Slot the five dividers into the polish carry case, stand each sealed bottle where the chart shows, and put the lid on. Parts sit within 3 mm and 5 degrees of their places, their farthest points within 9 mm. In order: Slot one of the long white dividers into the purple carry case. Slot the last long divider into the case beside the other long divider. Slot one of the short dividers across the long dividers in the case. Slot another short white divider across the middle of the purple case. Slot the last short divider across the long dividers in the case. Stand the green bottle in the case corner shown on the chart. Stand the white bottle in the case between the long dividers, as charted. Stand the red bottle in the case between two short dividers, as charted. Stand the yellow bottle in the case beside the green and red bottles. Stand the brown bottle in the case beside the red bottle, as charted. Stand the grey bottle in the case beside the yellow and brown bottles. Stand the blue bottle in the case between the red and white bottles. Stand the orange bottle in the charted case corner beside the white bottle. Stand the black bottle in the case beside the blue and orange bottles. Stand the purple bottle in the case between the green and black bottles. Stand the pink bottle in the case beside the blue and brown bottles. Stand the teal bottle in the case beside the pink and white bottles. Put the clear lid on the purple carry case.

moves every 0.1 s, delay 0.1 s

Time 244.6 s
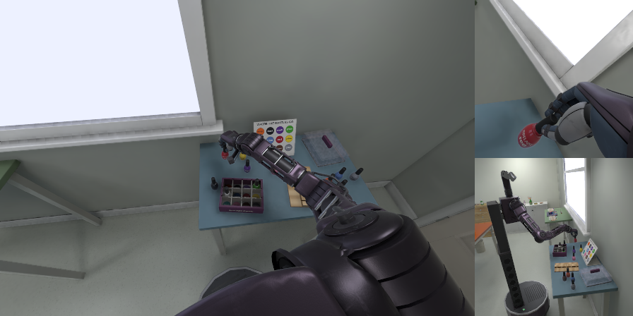C553 R485644373481595524440469574010t513528604i520551605m505550605r492534550l482534545e556609299

R525482452497497498500t500509497m500495498r500501499l500501499
R525483452497497498500t500508498i500497499m499496498r500501499
R525483452497498498500t500507498i500498499
R524486454497498498500t500506498m500497499r500501500l500500501
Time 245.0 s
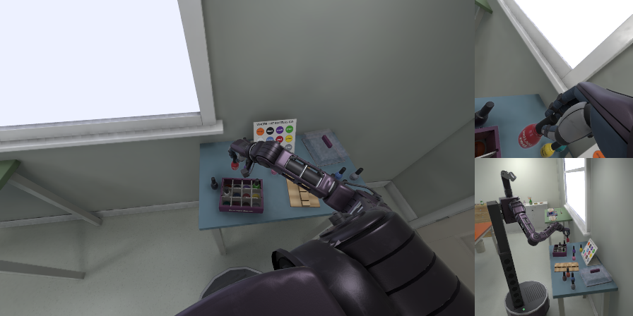C553 R497635351483597520437474573010t513527605i520550605m505550605r492535548l482535543e573606290

R523492457497498498500m500498499r500500501
R518503465497498498500t500507498m500497499l501499501
R513512474t500509498i499497499m500496498
R507516485t501510497i499496499m500495498
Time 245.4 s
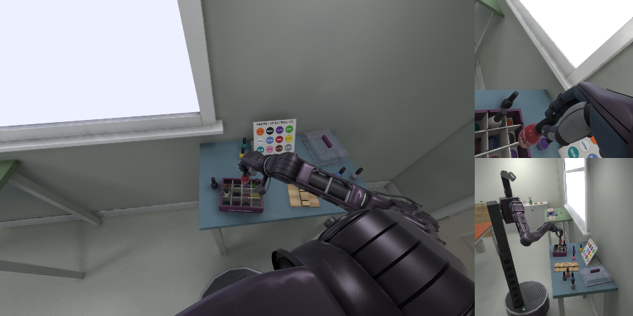C553 R505633337485597517435478572011t513527604i520551605m505550605r492535548l482535544e586599281

R502514493t501511497r500501499l500501499
R500509498t500508497m500496498
R499504499t500506498i500497499m500497499
Rl500499501
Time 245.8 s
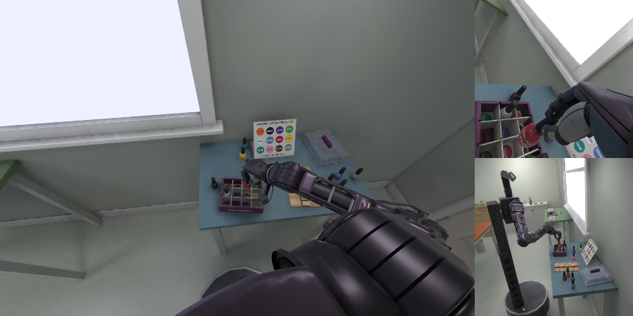C553 R508638332485598516434478572010t513528604i520551605m505550605r492536548l482535543e588599276

Ri500498499r500499501
Rt500507498
R499503500t500508498m500496498
R499510500i499497499
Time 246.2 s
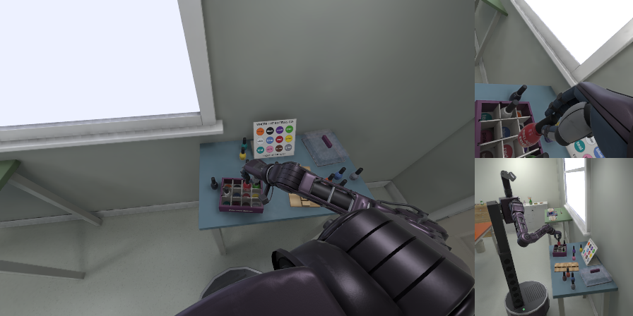C553 R508639332485598516434478572011t513527604i520551605m505550605r492535549l482534544e588600276

R499518500501500500500t500509498r499501499l500501499
R499524500502499500500
R499529500502499499500
R499531500
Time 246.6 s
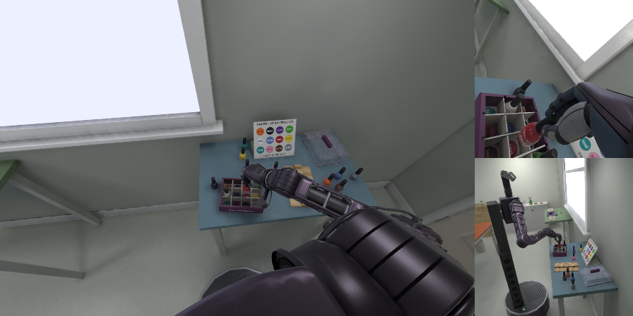C553 R508647333485597517434477571010t513528605i520551605m506550605r491536548l482535544e586602273

R499529500501500500500t500507498
R499523500t500506498i500498500
R499517499m500497499r500499501l501499501
R499512499
